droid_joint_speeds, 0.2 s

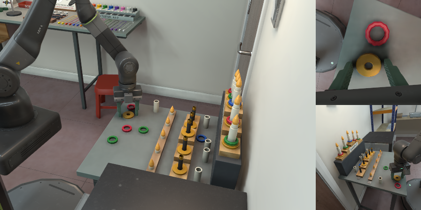R joints 47 44 101 0 35 100, 304 -362 15, 0 0 -100, 54 -84 0, 59. Torso joints 420. Base. Camera -545 -816 680, 78 30 -54, 38 -93 4

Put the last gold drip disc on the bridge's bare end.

[0.00, 0.01, 0.00, 0.00, 0.00, 0.00, 0.61, 0.000, 0.000, 0.000, 0.00]
